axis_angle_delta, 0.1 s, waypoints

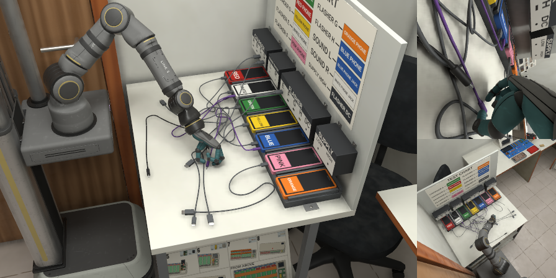R 461 -261 803, -22 -41 -88, 88 -48 0, 10, tips 14 23 91, 15 56 92, 5 36 62. Base. Camera 253 -1234 1760, 16 74 -65, 97 -22 -1

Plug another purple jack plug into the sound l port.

position: 0.7 -0.4 -0.1; rotation: -0.04 -0.88 0.48 0.1; gripper: 1.0; thumb: 0.0 0.0 0.0; index: 0.0 0.0 0.0; middle: 0.0 0.0 -0.1
base: 0.0 0.0 0.0
